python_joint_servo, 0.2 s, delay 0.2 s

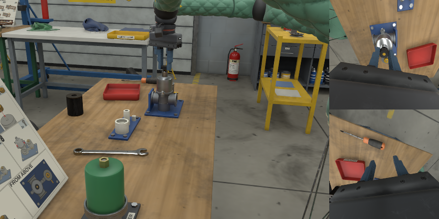R joints 98 52 -94 89 -86 91 -93, 863 -377 162, 0 0 -100, -76 -65 0, 50. L joints 121 19 -120 100 117 -68 146, 744 -39 178, -1 0 -100, 98 -22 -1, 24. Torso joints 565. Camera 399 1098 467, 27 -89 -36, -95 -30 2
right.servo_j([1.708, 0.905, -1.648, 1.557, -1.499, 1.597, -1.623])
right.gripper.move(0.050)
left.servo_j([2.107, 0.330, -2.099, 1.753, 2.039, -1.188, 2.549])
left.gripper.move(0.024)
torso.move(0.565)

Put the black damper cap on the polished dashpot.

right.servo_j([1.707, 0.905, -1.648, 1.555, -1.499, 1.597, -1.624])
left.servo_j([2.102, 0.330, -2.100, 1.753, 2.035, -1.185, 2.549])
left.gripper.move(0.000)
